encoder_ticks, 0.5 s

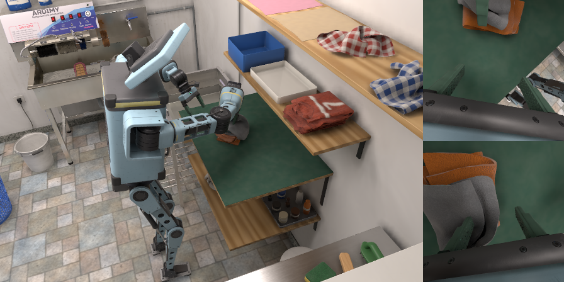R joints 87 -9 -86 54 88 -85 15, 461 120 960, -15 13 -98, -72 66 20, 76. L joints 70 77 -78 144 62 -55 21, 321 211 997, 34 -41 -85, -77 -64 0, 101. Torso joints 509. Base. Camera -31 -1358 2092, 20 75 -64, 95 -30 -5
3043,1941,1065,2663,3053,1085,2220,76,2844,2920,1164,3690,2749,1421,2289,101,509,0,0,2048

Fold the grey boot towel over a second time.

3068,2101,1072,2977,3021,1095,2360,76,2844,2920,1164,3689,2749,1421,2288,101,509,0,0,2048
